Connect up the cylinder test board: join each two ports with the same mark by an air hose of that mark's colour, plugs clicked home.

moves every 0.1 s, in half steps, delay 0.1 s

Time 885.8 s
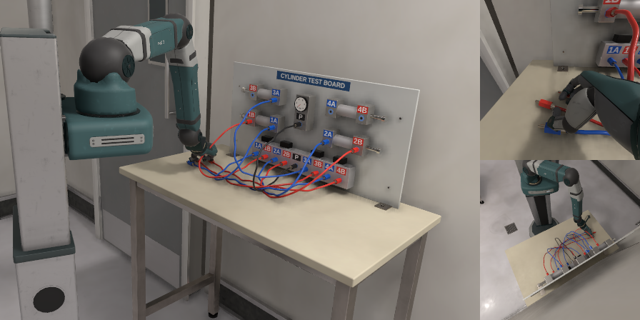C518 R470632654466576556585500552010t519528607i518563608m507543574e456511579

R500520498t498503498i500496498m500500499
Rt497502500i499501500m500500501
Rt496502500
R502514499t495501502i500502501
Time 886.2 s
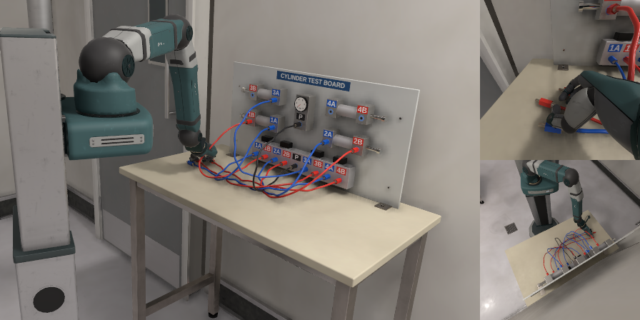C518 R470632654466576555585501552007t521531605i518562607m507543574e456512579

Rt494500501
Rt494499502
Rt493499501
Rt493499501
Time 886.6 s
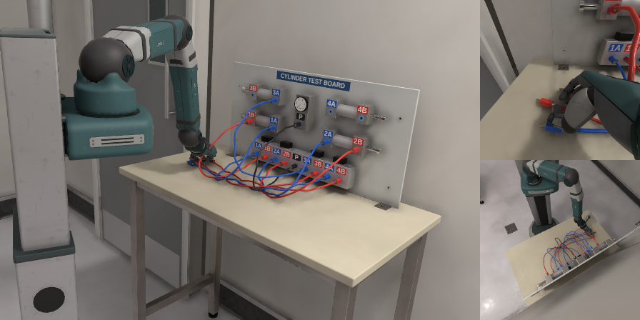C518 R470632655465576555585501552007t520532606i518563608m507543575e455512579

Rt493499501
Rt492499501
R505512495
R505504495t492499501
R508502500t492499501
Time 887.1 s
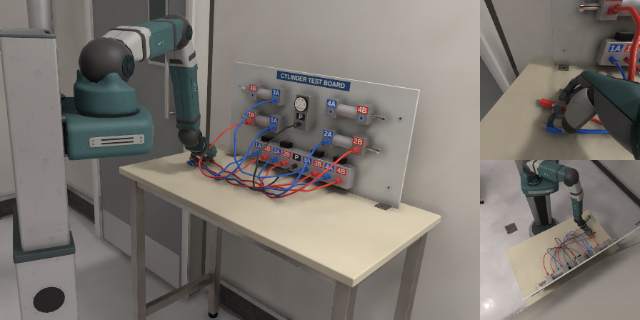C518 R470632655465576555585501552007t519531607i518563608m507543575e455512579

R511504505t493499500
R511508505500500498500
R508510502500500498500t496500499
R504512501m500501500
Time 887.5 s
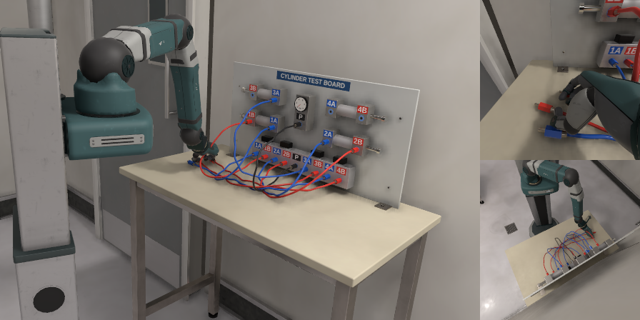C518 R472632656466576555586501552007t514531607i518563608m506543574e456512579

R500514500t499499500
R495514495t501499500i499501500
R490516491t502499500
R485516488t503500500
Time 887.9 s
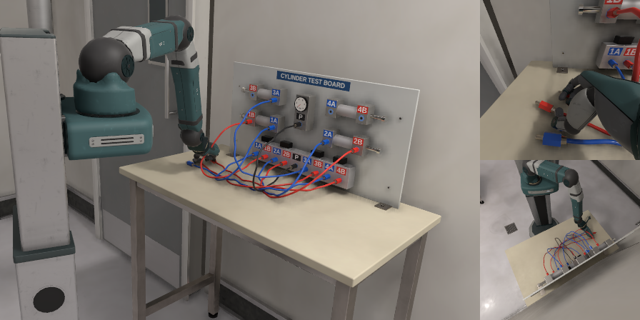C518 R472632656467576556585498552008t513530606i518562607m506543574e457512579

R482516489499500504500t503500500
hold
R494506499t501497502
R498506501
